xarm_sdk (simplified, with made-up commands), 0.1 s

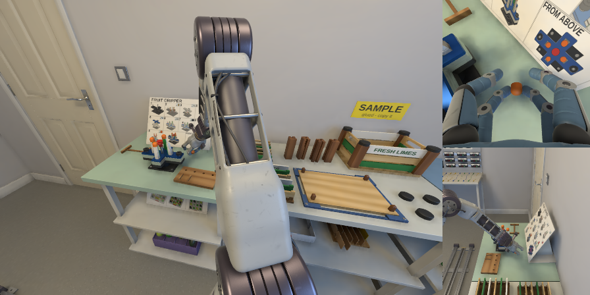R 885 -376 48, 62 -10 -78, -17 -99 -1, 43, tips 18 -29 146, 18 30 146, -18 17 149, -18 -16 149. Base. Head -52 31. Camera 295 119 511, 52 -68 -51, -79 -61 0
arm.set_servo_cartesian([885.2, -376.2, 48.3, -179.2, -38.5, -10.1])
arm.set_gripper_position(290)
arm.move_thumb(18.4, -29.4, 146.1)
arm.move_index(18.4, 29.6, 146.5)
arm.move_middle(-18.4, 16.5, 149.3)
arm.move_ring(-18.4, -16.2, 149.5)
base.move(0.0, 0.0, 0.0)
head.move(-52.4, 31.0)

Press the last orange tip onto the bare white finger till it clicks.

arm.set_servo_cartesian([885.5, -375.3, 47.9, -179.4, -35.0, -10.0])
arm.set_gripper_position(287)
arm.move_thumb(18.4, -29.2, 146.1)
arm.move_index(18.4, 29.4, 146.1)
arm.move_middle(-18.4, 5.6, 145.8)
arm.move_ring(-18.4, -4.6, 145.9)
base.move(0.1, 0.1, 0.0)
